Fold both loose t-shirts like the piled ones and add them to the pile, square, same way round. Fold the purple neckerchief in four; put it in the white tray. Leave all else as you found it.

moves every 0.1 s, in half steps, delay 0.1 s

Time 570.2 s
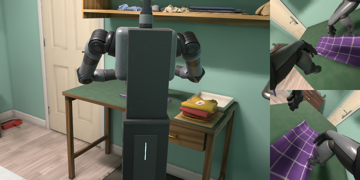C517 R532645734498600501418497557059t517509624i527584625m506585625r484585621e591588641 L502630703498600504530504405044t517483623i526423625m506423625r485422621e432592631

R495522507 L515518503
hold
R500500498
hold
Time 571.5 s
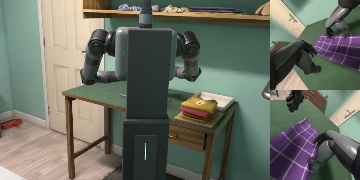C517 R531650736497600501416497555059t517509624i527584625m506585625r484585621e587587643 L505634703499600503532503405044t517483623i526423625m506423625r485422621e436593632

R503522493
R501520496
R502512498
R500504498
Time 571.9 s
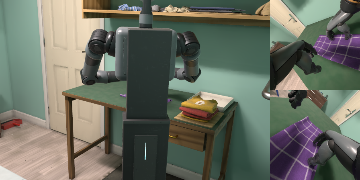C517 R532654735497600501416497555059t517509624i527584625m506585625r484585621e587588643 L505634704499600503532503405044t517483623i526423625m506423625r485422621e436593632

hold
R500500500
L500500500
R500502500
R500506500
hold
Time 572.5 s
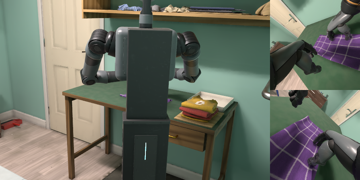C517 R532654735498600501416497555059t517509624i527584625m506585625r484585621e587588643 L505634704499600503532503405044t517483623i526423625m506423625r485422621e436593632

hold
hold
R500506500500498500500t500503500m500499500r500496500
Rt500509500i500497500m500498500r500495500
Rt500514499i500494499m500496499
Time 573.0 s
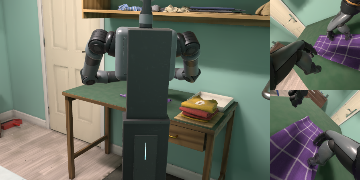C517 R532654735498600501416498554059t517509623i527584625m506585625r484584621e586588643 L505634703499600503532503405044t517483623i526423625m506423625r485422621e436593632

Rt500516499i499493500r500497500
Rt501519497i499490499m500494499r500496500
R498504498t501511499i500493500m500494500r500495500
R498504498t501505499i500497499m500496500
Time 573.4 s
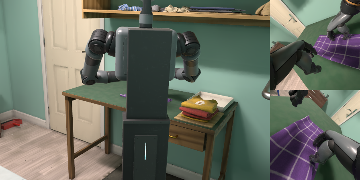C517 R532655735498600501416498554038t517523623i526576625m506580624r485578621e586588643 L505634703499600503532503405044t517483623i526423625m506423625r485422621e436593632

Rt500495501i500502500m500499500r500499500
Rt500489502i501505501m500502501r500503500
Rt500487502i501506501m500503501r500504500
Rt500487501
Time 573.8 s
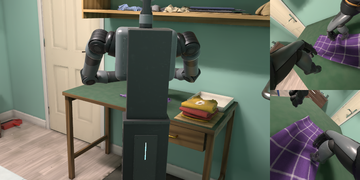C517 R531655735498600501416498554033t517526622i526575624m506577624r485576621e586588643 L505634703499600503532503405044t517483623i526423625m506423625r485422621e436593632

Rt499488501m500501500
Rt499490501
Rt499491500
R504506499t500502500i500498500m500499500r500495500
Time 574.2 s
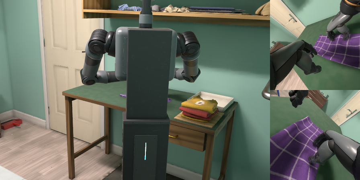C517 R531654735498600501416498554047t517515624i526579625m506579625r485579621e586588643 L505634703499600503533503405044t517483623i526423625m506423625r485422621e436593632

Rt501509499i500496499m500498499r501494500
Rt500502500i500499500m500499500r500498500
Rt500508500i500496500m500497500r500497500
Rt500500501i500501500m500500501r500503500
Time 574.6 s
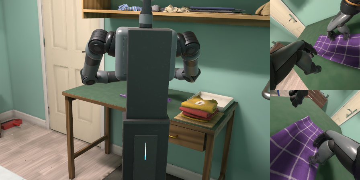C517 R532654735498600501416498554044t517517623i526576624m506577624r485574621e586588643 L505634703499600503532503405044t517483623i526423625m506423625r485422621e436593632

hold
R498506500t500501500i500500501m500500501r500501500
Rt500502499i500499500m500499499r500498500
Rt500507499i500497500m500498499r501494500
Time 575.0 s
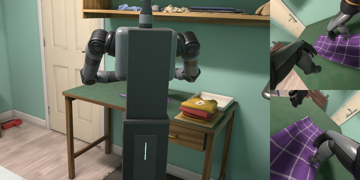C517 R532654735498600501416498554044t517516624i526577625m506577625r485576621e586588643 L505634703499600503532503405044t517483623i526423625m506423625r485422621e436593632

Rt501511498i500495499m500497499
Rt501511499
Rt500498500i500501500m500500501r500504500
Rt500494501
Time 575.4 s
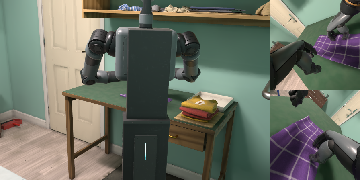C517 R532655735498600501416498554033t517524623i526572624m506574624r485571621e586588643 L505634703499600503532503405044t517483623i526423625m506423625r485422621e436593632

Rt500492501m500501500
Rt500493501
R504504497t500493501
hold
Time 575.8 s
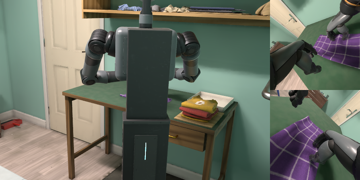C517 R531654735498600501416498554037t517520623i526574625m506575624r485575621e586588643 L505634703499600503533503405044t517483623i526423625m506423625r485422621e436593632

Rt500495501
R500500500
hold
Rt500497500
Rt500498500
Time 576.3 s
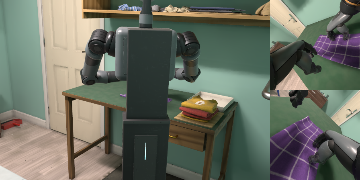C517 R531654735498600501416498554043t517515624i526574625m506575624r485575621e586588643 L505634704499600503532503405044t517483623i526423625m506423625r485422621e436593632

Rt500499499
Rt500500499
Rt500501499
Rt500501500
Ri500501500m500501500r500501500
R500500500503498504500
R502498498505496507500t500501500
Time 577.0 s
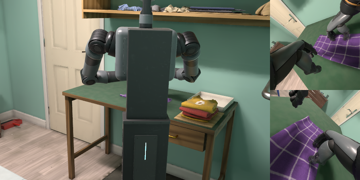C517 R531654735498600501416497554043t517516623i526575625m506576624r485576621e586588643 L505634704499600503532503405044t517483623i526423625m506423625r485422621e436593632

R503498495506496511500t500502500
R502498498507496513500
R503500495506496509500t500502500
R500502492503494504500
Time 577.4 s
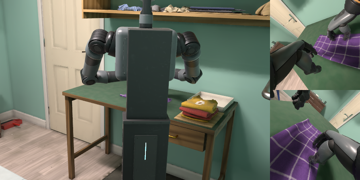C517 R532654734490599506415489551042t517517623i526575625m506576624r485576621e588589641 L505634703499600503532503405044t517483623i526423625m506423625r485422621e436593632

R498502488500494500500
R495502487500494500500
R497502486500496500500
R498502488500496500500t501500501
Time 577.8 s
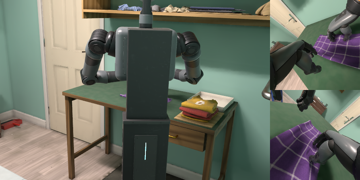C517 R531654732489599506413488547040t516519623i526575625m506576624r485576621e590590639 L505634704499600503532503405044t517483623i526423625m506423625r485422621e436593632

R498502488500494500500
R496502489500494500500
R495502487500494500500
R497504486498494500500t501498500
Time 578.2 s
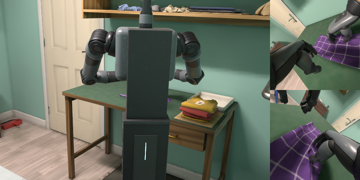C517 R530654730489599506411488544040t516519624i526575625m506576624r485576621e590590639 L505634704499600503532503405044t517483623i526423625m506423625r485422621e436593632

Rt502498500
hold
hold
R500502498t502497500
R500500498
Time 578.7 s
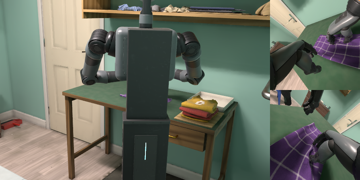C517 R530654728489599505410488542040t517519624i526575625m506576624r485576621e591590638 L505634704499600503532503405044t517483623i526423625m506423625r485422621e436593632

R502492498
R502484500
R500478502t499500500
R501480504500498500500t499499500i500503500m500502500r500502500
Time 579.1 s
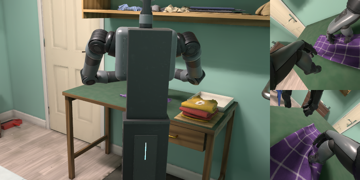C517 R530652728489599505410488542042t518517624i526575625m506576624r485576621e592590638 L505634704499600503532503405044t517483623i526423625m506423625r485422621e436593632

R504488511500496500500t499499500
R508498521500494498500t499497500i500504500m500504500r500504500
R507502523499494496500
R507502523499492496500t499496500i500503500m500504500r500504500
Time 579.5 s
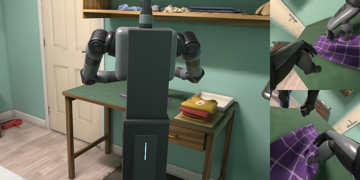C517 R532650731490599504409489539047t517515624i526579625m506579624r485579621e591588640 L505634703499600503532503405044t517483623i526423625m506423625r485422621e436593632

R509500523499492496500t500497500i500503500
R509498523499494496500t500496500i500504500m500503500r500503500
R509500523499494496500t500497500m500503500r500503500
R508502519500494498500i500502500
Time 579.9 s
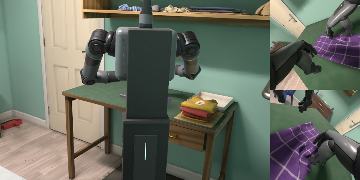C517 R533650736492600503406492534055t517511624i527583625m506583624r484583621e587585646 L505634704499600503532503405044t517483623i526423625m506423625r485422621e436593632

R504506509
R500510502t500499500
R500512500
R500510500
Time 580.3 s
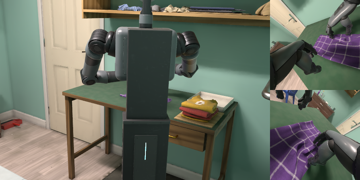C517 R534651738493600503406492532058t517509624i527584625m506584624r484584621e583582649 L505634704499600503532503405044t517483623i526423625m506423625r485422621e436593632

hold
hold
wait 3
R498504500498500498500
R496508503497500496500
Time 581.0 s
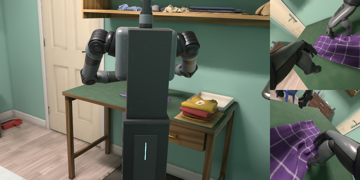C517 R534653738493600503406492532058t517509624i527584625m506584624r484585621e583582649 L505634704499600503532503405044t517483623i526423625m506423625r485422621e436593632

R495508505499500496500
R496508503
R498504502500500498500
R500504500
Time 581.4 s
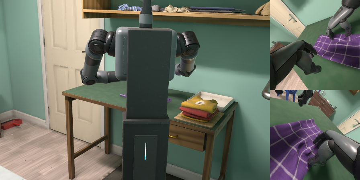C517 R533654738495600502406495532059t517509624i527584625m506585624r484585621e580581651 L505634704499600503532503405044t517483623i526423625m506423625r485422621e436593632

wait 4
R502504500
Rt500501499
hold
Rt500501500
hold
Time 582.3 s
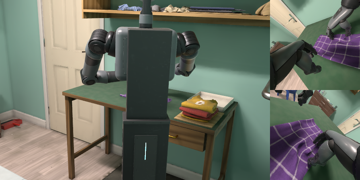C517 R534654738496600501405496532059t517509623i527584625m506585624r484585621e579581651 L505634703499600503532503405044t517483623i526423625m506423625r485422621e436593632

Rt500502500r500498500
R498504500t500503500i500499500r500497500
R496504501500500502500t500509500i500496500m500498500r501494500
R494504501t501518499i499491500m500495500
Rt501528496i499486499m500492499
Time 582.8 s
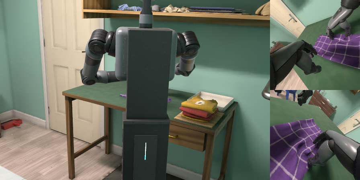C517 R533654739496600502406496532055t517511623i527581625m506584624r484580621e579581651 L505634703499600503532503405044t517483623i526423625m506423625r485422621e436593632

R494504501t502530493i499484497m500490498r500496500
R492502502501500504500t501519496i499487498m500490499r501493500 L498500500
R494498501t500504500i500494499m500493500r501491500
Rt499495503i500500501r501492500
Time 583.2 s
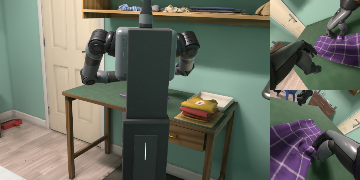C517 R532655739494600502406494532010t518541618i525564622m506572623r485574621e578581652 L505634704499600503532503405044t517483623i526423625m506423625r485422621e436593632

R498500500t499490503i500504501m500500501r500498500 L502500500
R496500501500500502500t499486503i501507502m500502501r500502500
Rt499485503i501508502m500504501r500505500
R498500500t499487502
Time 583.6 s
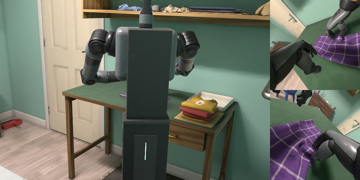C517 R531655739493600502406493532023t517530622i526569624m506571624r485571621e578581652 L505634704499600503533503405044t517483623i526423625m506423625r485422621e436593632

R500502500t500488501i500503500
Rt500490501
Rt500491501
hold
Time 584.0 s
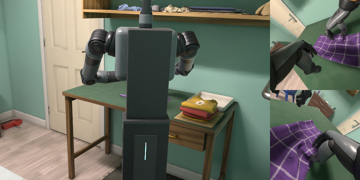C517 R530654739493600502406493532036t517520623i526573625m506574624r485573621e577581652 L505634703499600503533503405044t517483623i526423625m506423625r485422621e436593632

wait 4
Rt500496500r500499500
R502506500t500503500i500498500m500499500r500495500
R500506500500500502500t500511498i500494499m500497499
Rt501521495i499489497m500494498r500496500
R496504501t503531491i499484496m500491498r500497500
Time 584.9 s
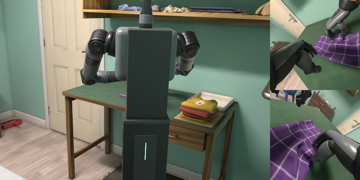C517 R531654739493600502406493533030t517524623i526569624m506572624r485569621e577580652 L505634703499600503532503405044t517483623i526423625m506423625r485422621e436593632

R492502502t503524492i499487497m500492498r500497500 L498500500
Rt501513495i499492498m500493499r500496500
R496498499502500502500t500504499i500494499r500495500
R496500501t500500501i500496500m500498501r500495500
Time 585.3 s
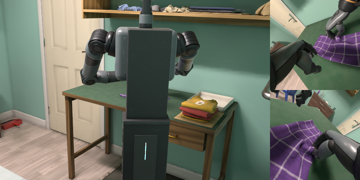C517 R530655739492600502406492532000t518546617i525559622m506562622r486565621e576581652 L505634704499600503532503405044t517483623i526423625m506423625r485422621e436593632

R496500501500500502500t500498502i500497500r500495500
R496500501t500496502i500498500r500496500
Rt500495503i500499500m500500501r500497500
R498500500500500502500t499494503i500500501r500498500
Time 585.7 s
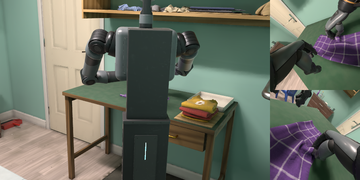C517 R529655740491600503406491532000t518543619i525558623m506561623r486559621e576581652 L505634704499600503532503405044t517483623i526423625m506423625r485422621e436593632

Rt499494502i500501501r500498500 L502500500
Rt499495502r500498500
hold
Rt500497501i500501500
Rt500497501m500500501
